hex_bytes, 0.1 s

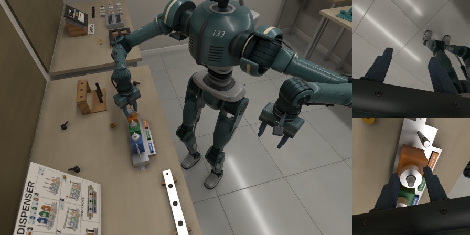R -230 728 696, 0 100 0, 71 0 70, 40. L 305 578 419, 0 100 1, -71 -1 70, 60. Base. Camera 1687, -1 74 67, 100 2 0

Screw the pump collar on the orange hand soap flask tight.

7FC7FC7FE8037FF56EA2280080080080080080074F800800800
